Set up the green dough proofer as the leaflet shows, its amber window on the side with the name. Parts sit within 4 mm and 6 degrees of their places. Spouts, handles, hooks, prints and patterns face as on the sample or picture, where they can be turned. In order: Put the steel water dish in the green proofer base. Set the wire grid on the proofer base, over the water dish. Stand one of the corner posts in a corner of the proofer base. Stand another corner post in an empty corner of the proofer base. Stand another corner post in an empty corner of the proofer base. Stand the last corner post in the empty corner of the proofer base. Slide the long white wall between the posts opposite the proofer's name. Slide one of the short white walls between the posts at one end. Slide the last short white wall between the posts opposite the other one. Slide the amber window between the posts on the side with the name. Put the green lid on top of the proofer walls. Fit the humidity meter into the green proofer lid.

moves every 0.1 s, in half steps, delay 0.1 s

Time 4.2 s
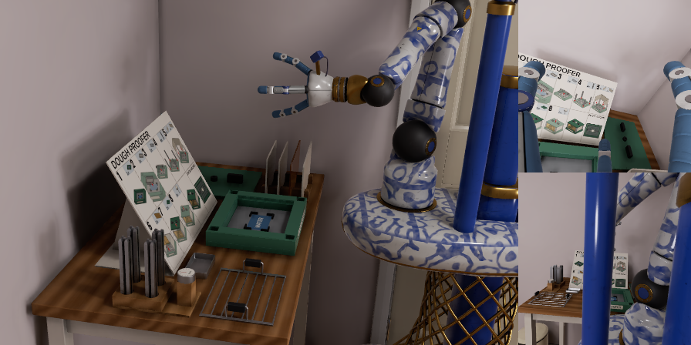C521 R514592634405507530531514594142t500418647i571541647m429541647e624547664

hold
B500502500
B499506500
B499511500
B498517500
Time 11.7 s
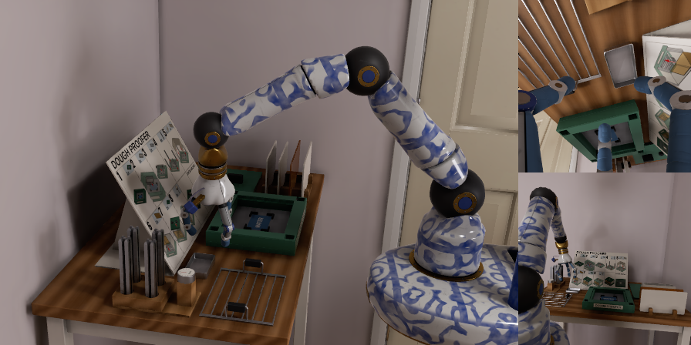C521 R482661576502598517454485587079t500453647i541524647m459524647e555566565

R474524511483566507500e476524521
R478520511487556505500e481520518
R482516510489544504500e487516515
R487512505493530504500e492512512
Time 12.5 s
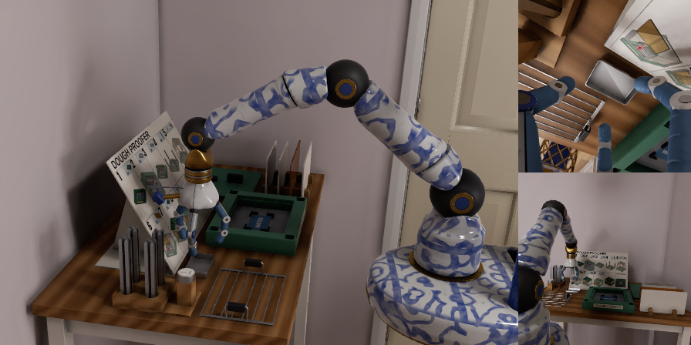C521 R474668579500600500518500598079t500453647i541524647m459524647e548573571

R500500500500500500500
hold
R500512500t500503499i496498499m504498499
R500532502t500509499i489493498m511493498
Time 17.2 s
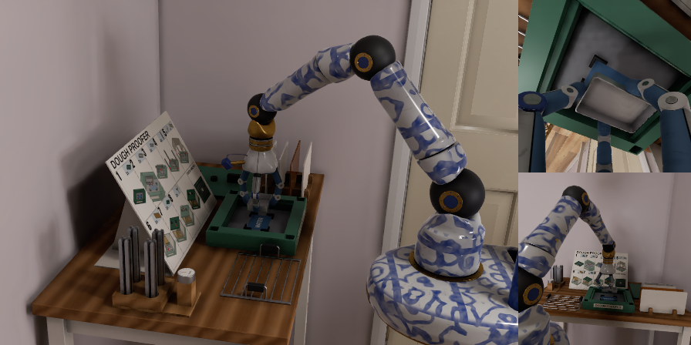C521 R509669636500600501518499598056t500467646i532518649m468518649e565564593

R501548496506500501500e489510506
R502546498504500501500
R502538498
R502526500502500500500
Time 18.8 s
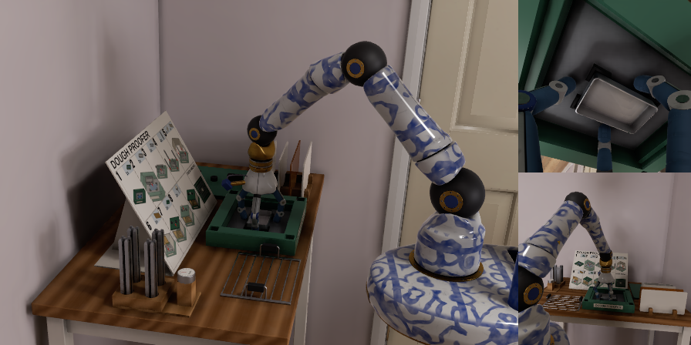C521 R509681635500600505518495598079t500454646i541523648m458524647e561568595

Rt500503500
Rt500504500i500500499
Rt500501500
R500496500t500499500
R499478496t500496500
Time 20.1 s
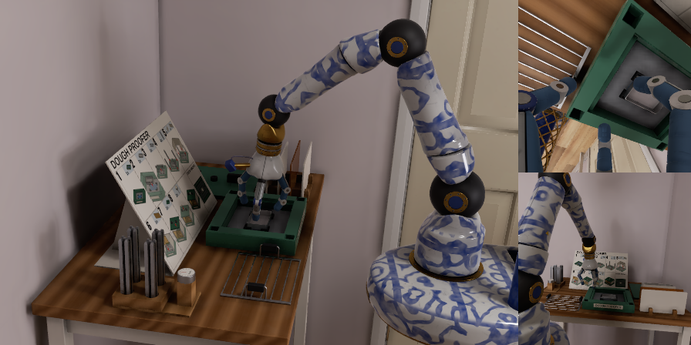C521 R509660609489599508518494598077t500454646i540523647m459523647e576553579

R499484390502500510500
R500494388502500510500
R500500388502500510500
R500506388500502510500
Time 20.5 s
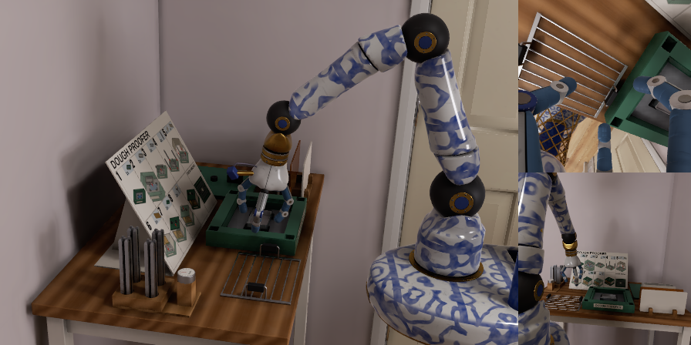C521 R508657585482598510519493598077t500455646i540523647m459523647e584549569

R498508388500502510500
R499512392502500508500
R501514402502500508500
R499512425501500506500
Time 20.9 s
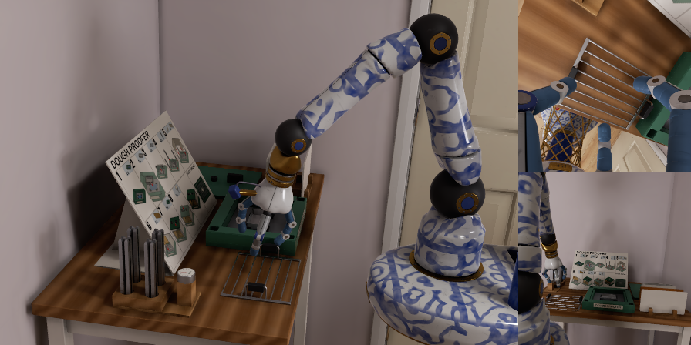C521 R508659562475596512520493598077t500455646i540523647m459523647e587548563

R500508447499500504500
R500504471498500502500
hold
R500500500
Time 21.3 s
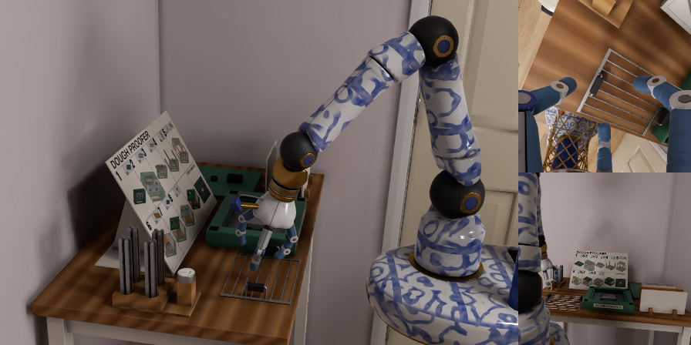C521 R508661552473595512520493598077t500455646i540523647m459523647e586549559

hold
hold
hold
R498516502t500505500i495498500m505497500
R498534502t500511500i490495500m510495500
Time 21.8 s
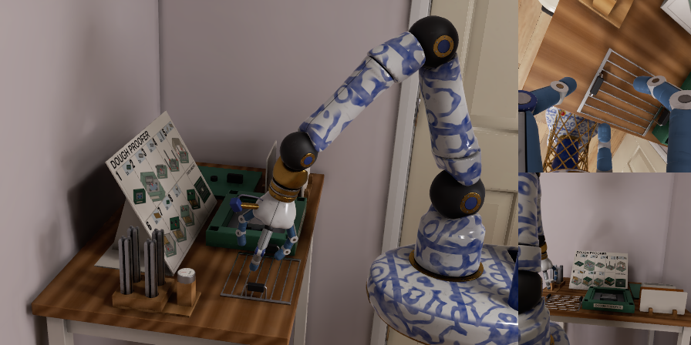C521 R507661553473595512520494598077t500455646i540523647m459523647e586549559

R499552504500500502500t500512500i489494500m511494500
R499562506t500512500i489494500m511494500
R501562504t500504499i495497498m505497498
R500554500t500513496i483490494m517490494
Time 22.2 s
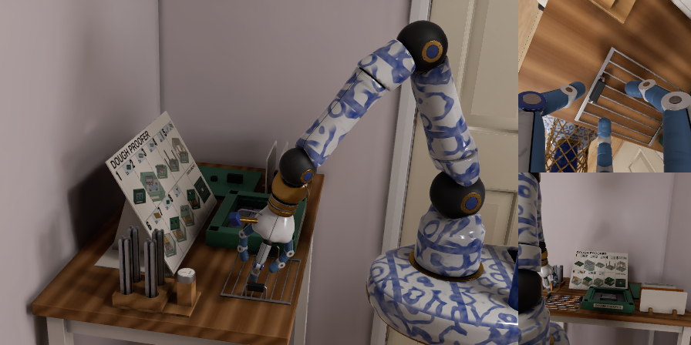C521 R507671553472595512520494598052t500467647i530517647m470517647e579551556

R499540496t500501500i499499500m501499500
R499528494t500510497i488493496m512493496e478512492
R499516496t500496502i505503503m495503503
hold
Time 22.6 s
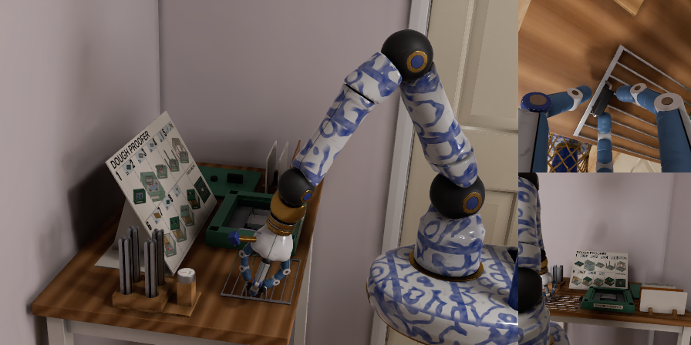C521 R507680553472595512520494598033t500475645i521512644m479512644e573555553

hold
hold
R500498500t500510500i491495500m509495500
Rt500515500i491495501m509495501
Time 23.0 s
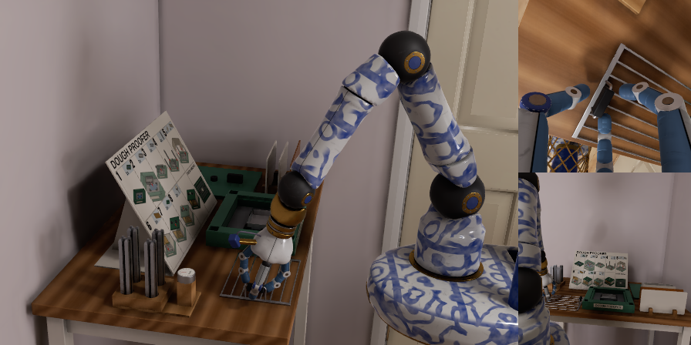C521 R507681553472595512520494598041t500471646i525514647m475514647e572555553

Rt500516499i490494500m510494500
Rt500518495
Rt500520493i493495498m505497499
Rt500521491i492493496m506494497
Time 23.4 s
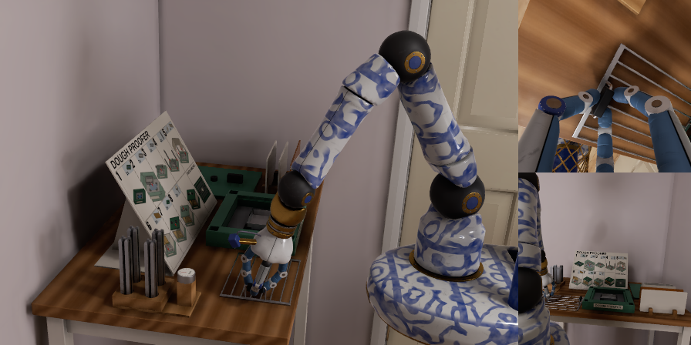C521 R507681553472595512520494598019t500486647i516511648m484510648e572555553

Rt500521490i490488495m508490496
Rt500521488i489483492m509484493
Ri490479491m510480491
Ri490478491m510478491
hold
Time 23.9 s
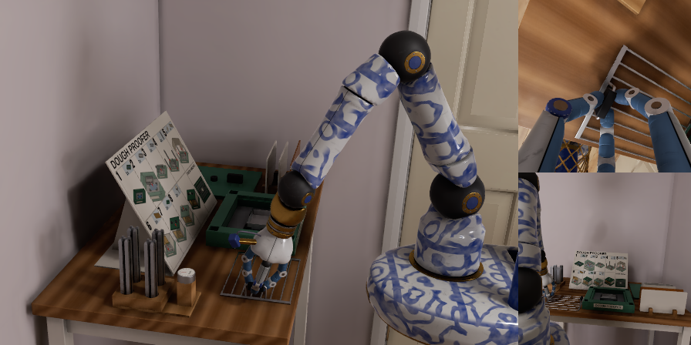C521 R507681553472595512520494598016t500491647i515513648m485513648e572555553

hold
R500490498506500499500
R500478498510500498500
R500466498510500498500
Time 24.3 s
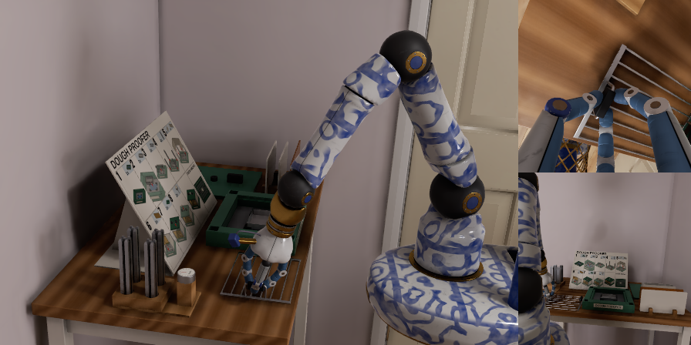C521 R507679553472595514520491598016t500490647i515512648m485511648e572555553

R502456500510500498500
R507438503
R515424505
R545436520
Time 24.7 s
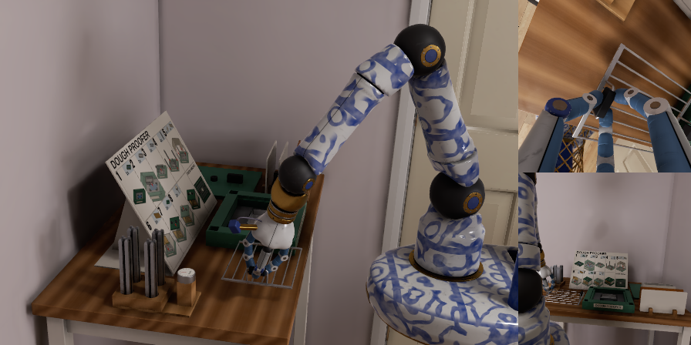C521 R508668553473594519520487597016t500490647i515512648m485511648e579552553

R569462537
R556484566
R524494589
R493500601
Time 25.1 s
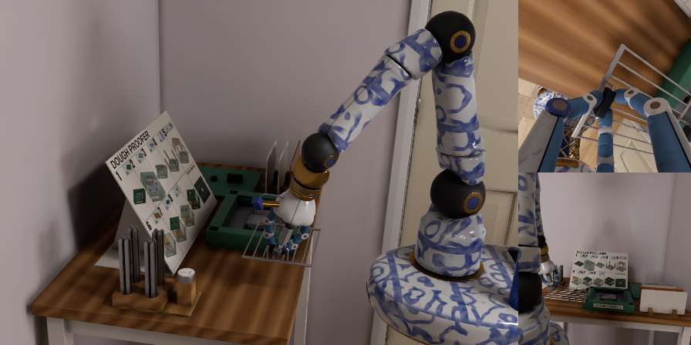C521 R519661563473594518520487597016t500490647i514512648m484511648e593547560

R478500606
R470500606
R470498606
R470498606
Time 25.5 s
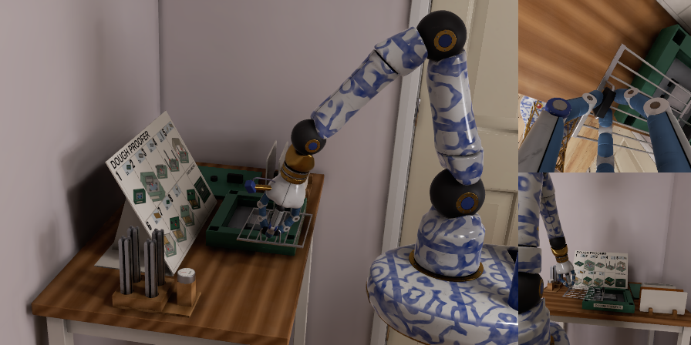C521 R514662585473595518520487597016t500490647i514512648m484511648e591547565

R470498606
R473498599
R475498591
R481498571
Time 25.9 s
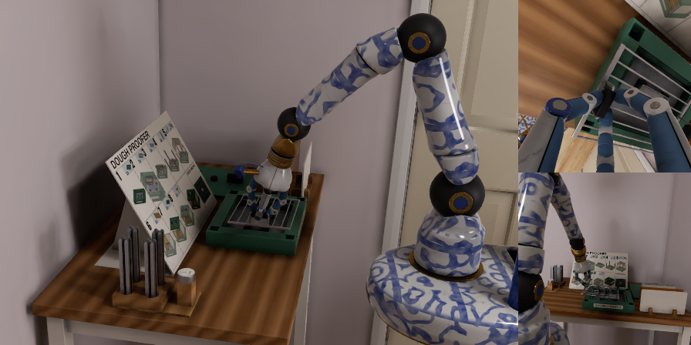C521 R508661607474595518520487597016t500490647i514512648m484511648e584549571

R485498550
R493498526
hold
hold
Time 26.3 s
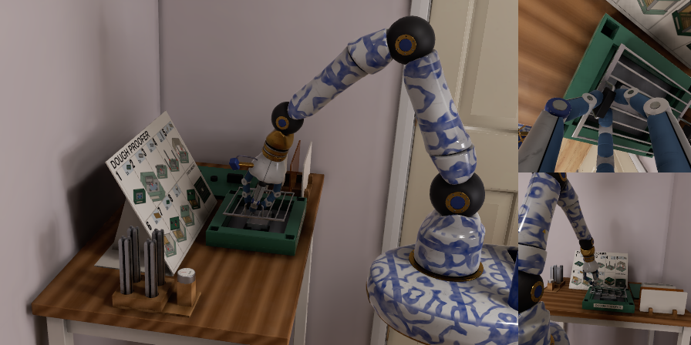C521 R506661616473595519520486597016t500490647i514512648m484511648e579551576

hold
R500516498506500499500
R500532498510498498500
R500536498510498498500
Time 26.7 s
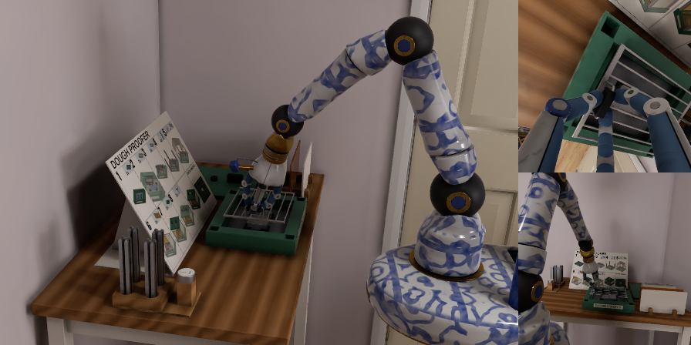C521 R506664616474594521520484597016t500490647i514512648m484511648e578552575

R502532500
R500528500
R500522500
R500510500
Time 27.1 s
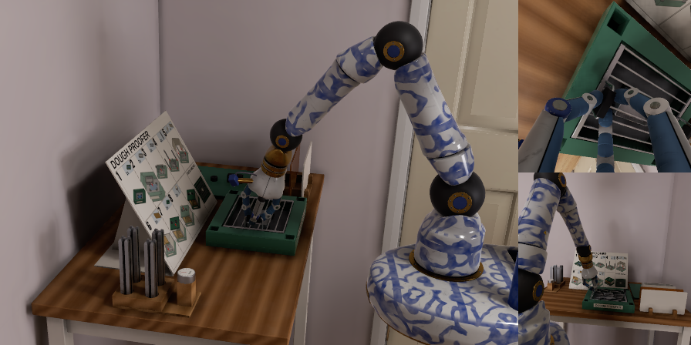C521 R506671616474594523519481596016t500490647i514512648m484511648e573554574

R502502500
hold
hold
Rt500492498i510506500m490506500
Rt500490498i508505499m492505499
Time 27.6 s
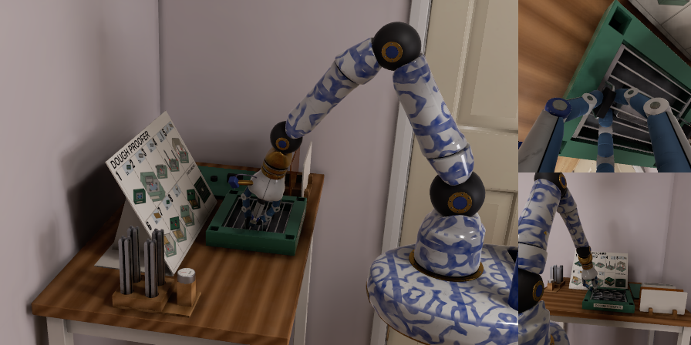C521 R506671616474594523519481596016t500490647i514512649m484511648e573554575

Rt500490497i508504498m492504498
Rt500487499i508504500m493504500
R500500500t500488501i504500500m497501500
Rt500493502i501498500m499499500
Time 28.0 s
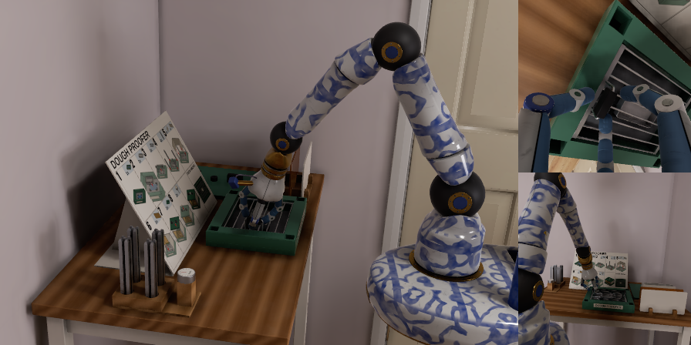C521 R506671616474594524519481596040t500476644i524517647m475516647e572555574

Rt500498502
hold
Ri500499500
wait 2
R500478502
R497458496
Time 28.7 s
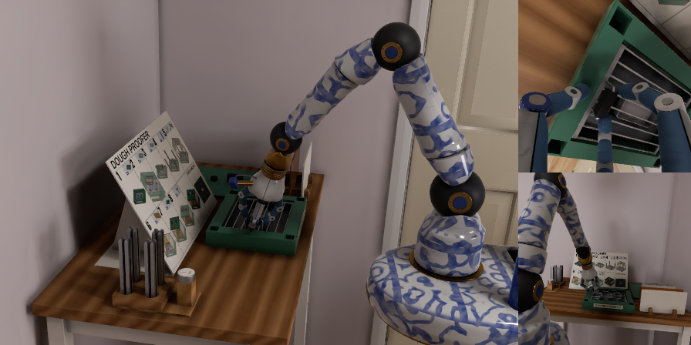C521 R506671616474594524519481596042t500471646i524515647m475515647e572555574

R484450471
R470454439
R459456416
R456458411
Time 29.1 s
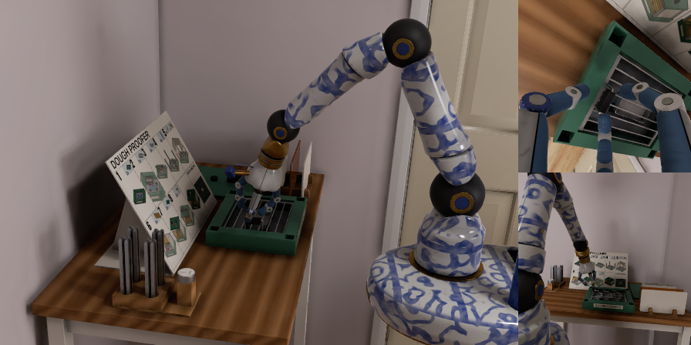C521 R502662609474594524519481596042t500471646i524515647m475515647e577552570

R456458409e501498475
R455458407
R456458409
R454460409
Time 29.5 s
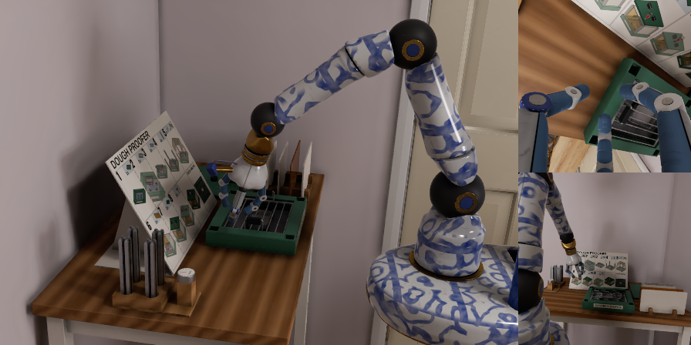C521 R493653590474594524519481596042t500471646i524515647m475515647e577551564

R453458407
R453458407
R450460410498500502500
R445464415494500503500
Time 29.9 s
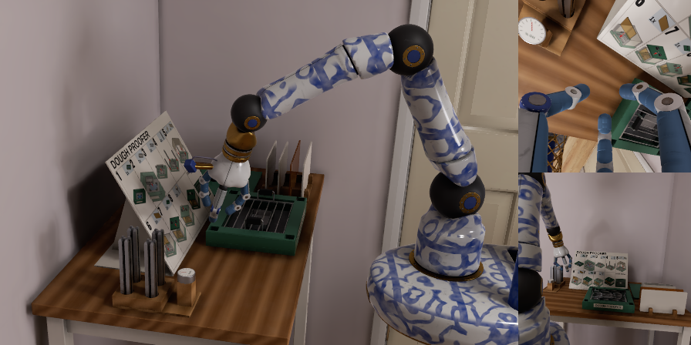C521 R483644571474594524519481596042t500471646i525515647m475515647e574554558

R434470423491498506500
R423474432487498509500
R417482443484498511500
R418488457482498514500
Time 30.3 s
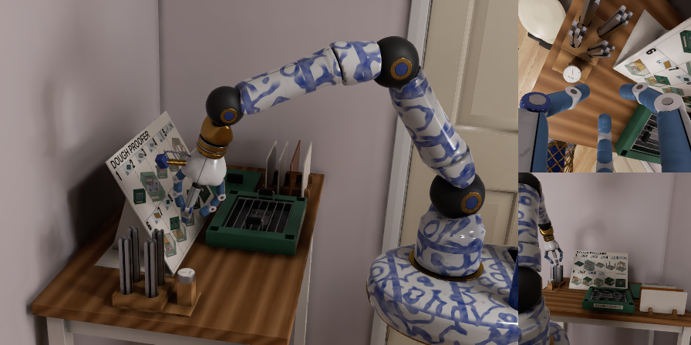C521 R469637554471594519519487597042t500471646i525515647m475515647e566559553

R433494472484498511500
R450496485487498509500
R474498493493498507500
R492500500
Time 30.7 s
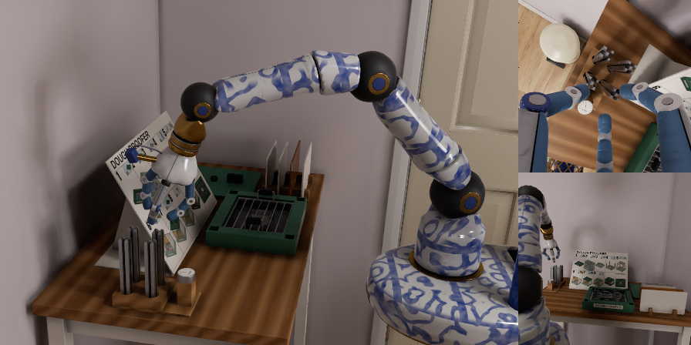C521 R455636546465593508519498598042t500471646i525515647m475515647e557566553

hold
hold
hold
hold
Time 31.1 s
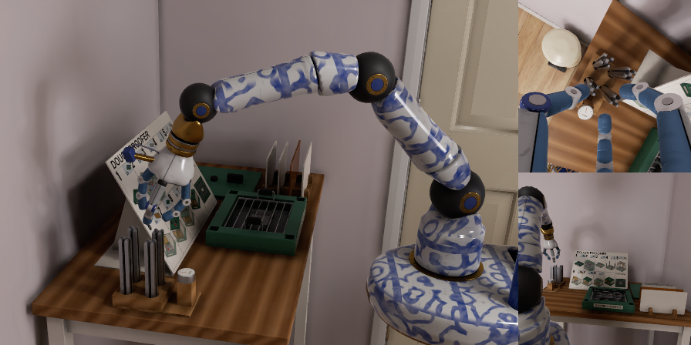C521 R454636546463592507518500598042t500471646i525515647m475515647e557566553

Rt500493501i491494501m509495501
hold
Rt500494500i490494499m510494500
Ri493496498m508495498
hold
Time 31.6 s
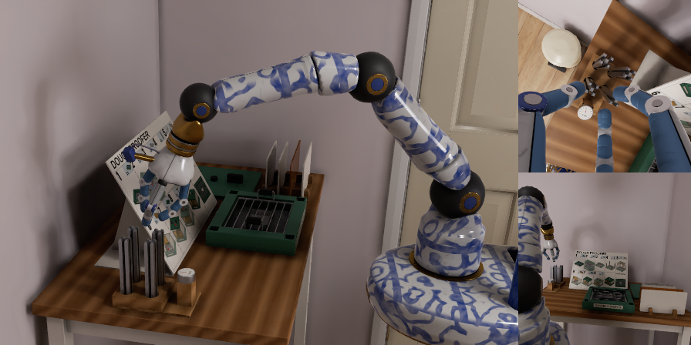C521 R454636546463592507518500598033t500465647i516510648m483510648e557566553

Rm503498499
hold
hold
hold
R498522502
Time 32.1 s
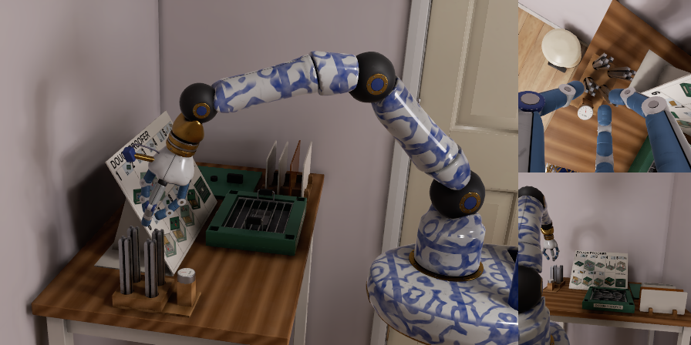C521 R454636546463592507518500598027t500464647i512507646m488507647e557566553

R499546504498500498500
R499562504
R500562502
R500556498
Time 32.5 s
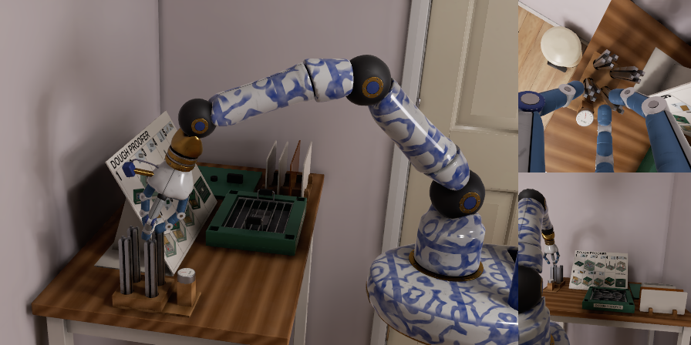C521 R453646547463593506518501598027t500464647i512507646m488507647e555567553

R499542496
R500524498
hold
R502500500
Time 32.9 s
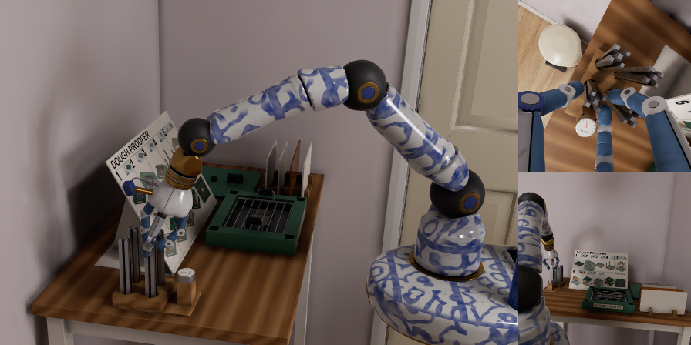C521 R453653546463593506518500598027t500464647i512507646m488507647e553569552

hold
Rt500503500i498499500m502499500
Rt500505500i496498500m504498500
Rt500505500i496498500m504498500
